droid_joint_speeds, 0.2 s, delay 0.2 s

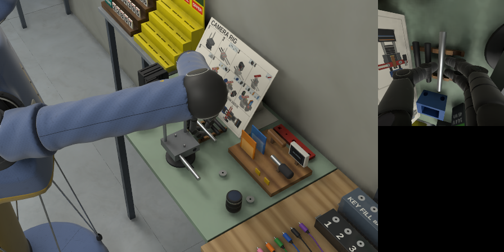R joints 107 14 -119 109 -54 -3 -18, 715 90 31, 18 14 -97, -91 -35 -22, 15, tips 0 -19 176, 15 19 178, -15 19 178. Torso joints 627. Base. Camera 406 -1204 1342, 14 70 -70, 98 -20 -1

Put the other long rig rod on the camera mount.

[0.00, 0.00, 0.00, 0.00, 0.00, 0.00, 0.00, 0.95, 0.000, 0.025, -0.002, 0.000, -0.030, 0.000, 0.000, -0.021, 0.004, 0.000, 0.000, 0.000, 0.00]
